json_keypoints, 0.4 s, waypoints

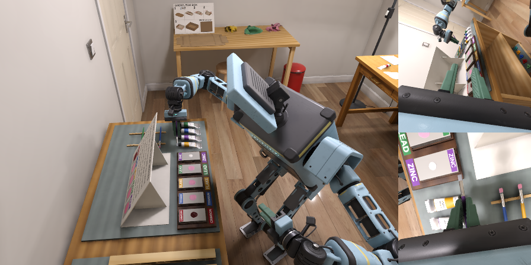R 401 -402 105, 17 28 -94, 87 -49 1, 8. L 416 231 192, -13 -97 -21, -12 22 -97, 28. Base. Camera 887 565 972, -42 -65 -63, -83 55 -1
{"right": {"points": [381.1, -435.4, 217.9, 389.1, -394.6, 104.4, 413.6, -408.5, 104.6]}, "left": {"points": [432.1, 347.1, 216.7, 413.3, 236.2, 168.6, 419.1, 225.4, 215.2]}, "base": [0.0, 0.0, 0.000]}

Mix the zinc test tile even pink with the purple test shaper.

{"right": {"points": [405.3, -327.5, 225.6, 395.6, -319.2, 105.5, 419.1, -332.4, 105.8]}, "left": {"points": [432.1, 347.1, 216.8, 413.3, 236.1, 168.7, 419.1, 225.4, 215.3]}, "base": [-0.1, 0.0, 0.000]}
